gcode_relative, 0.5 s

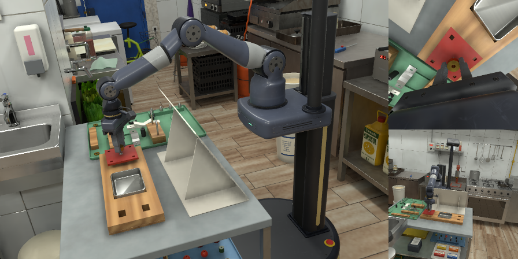R 687 78 944, -1 0 -100, 51 86 0, 29. Base. Camera 713 1295 1556, -22 -87 -43, -95 28 -8

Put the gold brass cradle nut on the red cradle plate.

G91 G1 X-0.7 Y-0.5 Z-6.1 A0.0 B0.0 C0.0 S25.8
